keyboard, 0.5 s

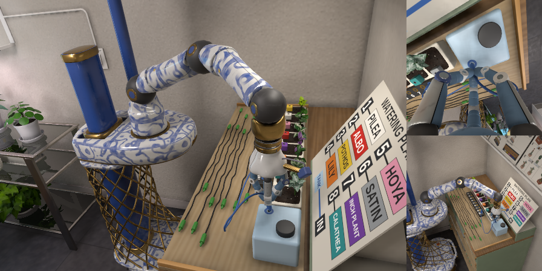R 103 517 556, -1 100 -2, -95 -2 -31, 2, tips 0 -9 144, 8 3 146, -9 3 146. Base. Camera 661, -6 50 87, 99 11 0

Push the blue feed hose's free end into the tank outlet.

> d5 w1 x2
